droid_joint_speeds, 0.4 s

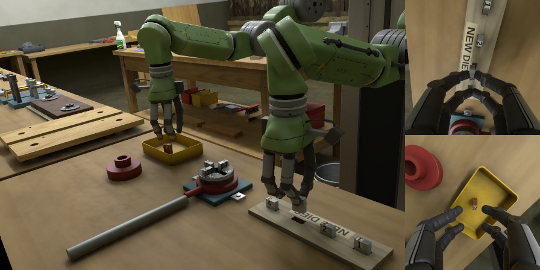R joints 7 -12 64 54 130 134 -99, 502 -252 71, 0 0 -100, -74 -67 0, 33, tips 18 -25 147, 18 24 146, -18 24 146, -18 -24 147. L joints -2 -8 52 64 128 137 -36, 503 179 57, 0 0 -100, 97 22 0, 4, tips 18 9 146, 18 -11 146, -18 -5 145, -18 5 145. Torso joints 788. Base. Camera 927 588 389, -50 -80 -34, -82 56 -10

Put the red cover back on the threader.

[-0.06, 0.98, -0.48, -0.68, 0.21, -0.32, -0.57, 0.35, 0.000, -0.057, 0.000, 0.000, 0.056, 0.000, 0.000, 0.056, 0.000, 0.000, -0.056, 0.000, -0.04, 0.07, 0.07, 0.11, -0.43, 0.55, 1.18, 1.00, 0.000, 0.000, 0.000, 0.000, 0.000, 0.000, 0.000, 0.000, 0.000, 0.000, 0.000, 0.000, 0.000, 0.000, 0.000, 0.000]
